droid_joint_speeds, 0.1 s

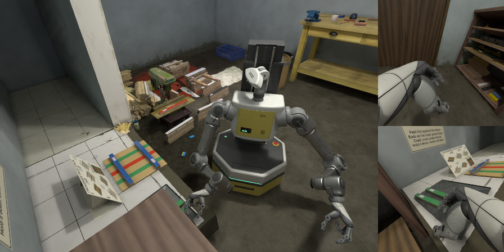R joints 25 19 -34 103 -28 -103 138, 669 -262 96, 75 -2 -66, -4 -100 -2, 40, tips 14 23 134, 26 79 136, 7 79 135, -11 43 72. L joints 8 47 -10 123 14 -68 104, 636 387 157, 58 -46 -67, -62 -79 0, 50, tips 13 -17 134, 25 -84 135, 7 -84 136, -11 -44 71. Torso joints 135. Base. Camera 1228 -62 1159, -75 -26 -61, -28 96 -5

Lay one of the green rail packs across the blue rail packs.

[0.08, 0.06, 0.35, -0.45, -0.01, 0.13, 0.16, 0.61, 0.000, 0.000, 0.000, 0.000, 0.000, 0.000, 0.000, 0.000, 0.000, 0.000, 0.000, 0.000, 0.01, 0.01, 0.00, 0.01, 0.01, -0.01, 0.00, 0.51, 0.000, 0.000, 0.000, 0.000, 0.000, 0.000, 0.000, 0.000, 0.000, 0.000, 0.000, 0.000, -0.006, 0.000, 0.000, 0.00]
